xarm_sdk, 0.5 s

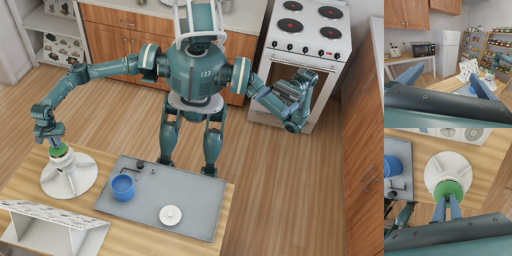R 478 -524 243, -1 0 -100, 32 -95 0, 11. L 376 329 578, 78 -62 -7, -62 -76 -17, 110. Base. Camera 1240 172 1394, -65 -9 -76, -18 98 4
right.set_servo_cartesian([478.1, -523.9, 243.0, -179.8, 0.2, 18.8])
right.set_gripper_position(87)
left.set_servo_cartesian([376.0, 328.7, 577.8, -112.6, -79.5, -106.3])
left.set_gripper_position(850)
base.move(0.0, 0.0, 0.0)

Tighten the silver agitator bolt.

right.set_servo_cartesian([477.3, -524.3, 242.0, -180.2, 0.5, -50.6])
right.set_gripper_position(0)
left.set_servo_cartesian([375.9, 328.5, 578.2, -112.4, -79.5, -106.4])
base.move(-0.1, 0.1, 0.0)
